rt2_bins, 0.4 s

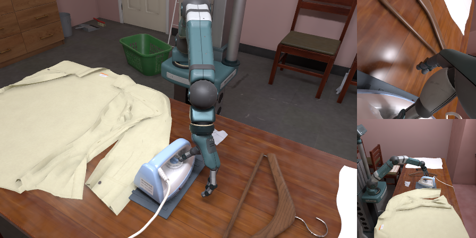R 635 351 60, 20 -39 -90, 33 89 -31, 96, tips 17 -14 122, 21 105 125, 4 107 125. Camera 1136 580 662, -70 -40 -59, -51 86 3

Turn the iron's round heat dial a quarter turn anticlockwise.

0 129 128 135 128 128 128 0 127 127 128 128 128 128 128 128 128
